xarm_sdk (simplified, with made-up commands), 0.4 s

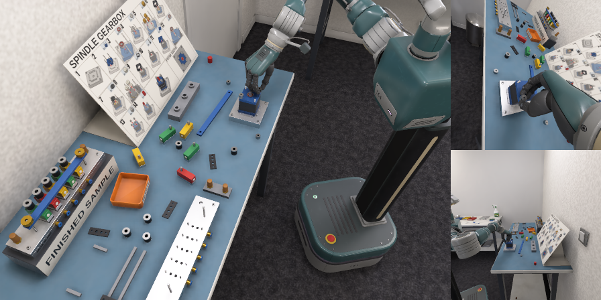R 451 -154 105, -1 2 -100, 90 43 0, 8, tips 16 35 124, 24 59 125, 6 58 125, -10 40 64, -21 39 57. Base. Camera 713 699 915, -11 -60 -79, -99 17 0
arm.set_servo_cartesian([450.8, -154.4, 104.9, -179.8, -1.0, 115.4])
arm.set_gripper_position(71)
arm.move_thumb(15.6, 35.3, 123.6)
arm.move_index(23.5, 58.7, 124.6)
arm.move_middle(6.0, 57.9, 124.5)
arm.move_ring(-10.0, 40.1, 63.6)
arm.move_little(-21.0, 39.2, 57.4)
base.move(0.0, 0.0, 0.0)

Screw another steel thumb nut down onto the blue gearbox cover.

arm.set_servo_cartesian([451.1, -154.5, 104.0, -179.1, -1.0, 104.7])
arm.set_gripper_position(0)
arm.move_thumb(16.3, 44.9, 120.7)
arm.move_index(22.9, 55.5, 123.5)
arm.move_middle(6.0, 55.1, 123.3)
arm.move_ring(-10.0, 40.1, 59.2)
arm.move_little(-21.0, 39.7, 54.5)
